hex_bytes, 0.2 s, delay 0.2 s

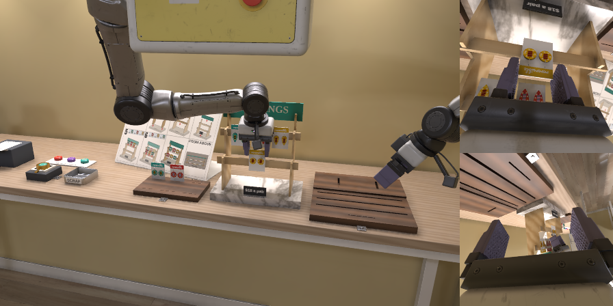R 399 353 875, -44 82 37, -64 0 -77, 94. L 83 359 1078, 8 94 34, -97 0 22, 49. Base. Camera 508, 0 32 95, 100 0 0

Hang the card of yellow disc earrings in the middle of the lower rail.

80080080080080080000581380484B80080080085C800800800
